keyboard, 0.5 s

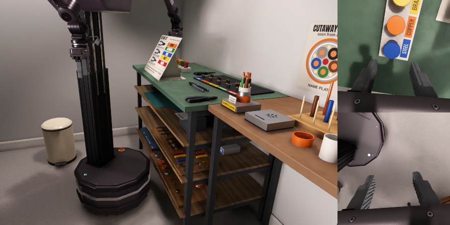R -395 218 1077, 0 100 0, 3 0 -100, 58. L 59 167 2044, 2 100 -4, -91 0 -42, 50. Base. Camera 1187, 1 35 94, 100 -2 0

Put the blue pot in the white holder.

L> a68 r87 s18 k4 q10 l3 z30
